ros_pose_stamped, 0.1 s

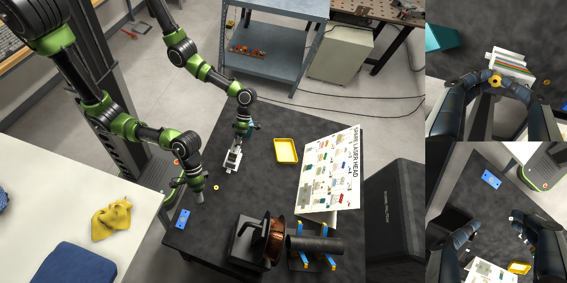R 523 -325 253, -1 1 -100, -67 74 1, 53, tips 0 -36 145, 12 34 146, -12 35 147. L 602 25 164, -2 5 -100, 19 -98 -5, 13, tips 0 16 144, 12 -13 145, -12 -15 145. Base. Camera 660 -606 1054, -16 54 -83, 94 34 4
right_pose: {position: {x: 0.5234, y: -0.3252, z: 0.2526}, orientation: {x: 0.359, y: -0.933, z: -0.004, w: 0.002}}
right_gripper: {position: 0.0529}
right_thumb: {thumb_x: 0.0000, thumb_y: -0.0355, thumb_z: 0.1452}
right_index: {index_x: 0.0115, index_y: 0.0344, index_z: 0.1462}
right_middle: {middle_x: -0.0115, middle_y: 0.0346, middle_z: 0.1469}
left_pose: {position: {x: 0.6021, y: 0.0247, z: 0.1641}, orientation: {x: -0.995, y: -0.096, z: 0.007, w: 0.024}}
left_gripper: {position: 0.0132}
left_thumb: {thumb_x: 0.0000, thumb_y: 0.0162, thumb_z: 0.1436}
left_index: {index_x: 0.0115, index_y: -0.0135, index_z: 0.1448}
left_middle: {middle_x: -0.0115, middle_y: -0.0146, middle_z: 0.1453}
base: {forward: 0.0000, left: 0.0000, turn_left: 0.000}

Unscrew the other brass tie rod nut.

right_pose: {position: {x: 0.5236, y: -0.3246, z: 0.2527}, orientation: {x: 0.359, y: -0.933, z: -0.004, w: 0.002}}
right_gripper: {position: 0.0531}
right_thumb: {thumb_x: 0.0000, thumb_y: -0.0360, thumb_z: 0.1456}
right_index: {index_x: 0.0115, index_y: 0.0347, index_z: 0.1463}
right_middle: {middle_x: -0.0115, middle_y: 0.0345, middle_z: 0.1470}
left_pose: {position: {x: 0.6019, y: 0.0261, z: 0.1632}, orientation: {x: -0.925, y: -0.379, z: 0.006, w: 0.015}}
left_gripper: {position: 0.0000}
left_thumb: {thumb_x: 0.0000, thumb_y: -0.0101, thumb_z: 0.1304}
left_index: {index_x: 0.0115, index_y: 0.0041, index_z: 0.1369}
left_middle: {middle_x: -0.0115, middle_y: 0.0062, middle_z: 0.1355}
base: {forward: -0.0001, left: 0.0000, turn_left: 0.000}
